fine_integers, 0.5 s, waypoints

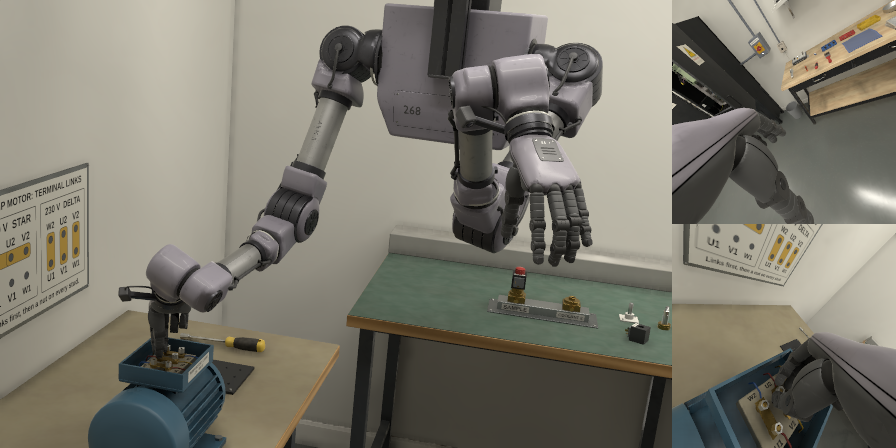R 389 -426 217, 0 0 -100, -80 -60 1, 9, tips 16 35 123, 21 58 124, 5 61 124, -12 43 55, -28 40 51. L 565 263 599, 0 0 -100, -80 -61 0, 96, tips 15 12 123, 26 -105 124, 5 -106 125, -16 -106 122, -40 -102 103. Base. Camera 1638 436 883, -89 -37 -26, -40 91 7
38933,-42593,21698,28040,-14029,-28,919,1569,3528,12332,2140,5766,12425,500,6128,12418,-1176,4262,5528,-2771,4000,5107,56495,26280,59949,-28141,13954,-27,9600,1502,1198,12309,2592,-10543,12444,500,-10619,12530,-1612,-10634,12168,-3972,-10202,10318,0,0,0

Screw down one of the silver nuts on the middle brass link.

38766,-42494,22460,29263,-11408,-4,1211,1572,3508,12337,2108,5830,12425,500,6762,12739,-1166,4266,5520,-2750,4007,5101,56437,26283,59896,-28146,13953,-22,9600,1500,1194,12310,2592,-10540,12445,500,-10616,12531,-1612,-10633,12168,-3972,-10201,10319,-12,-2,-2
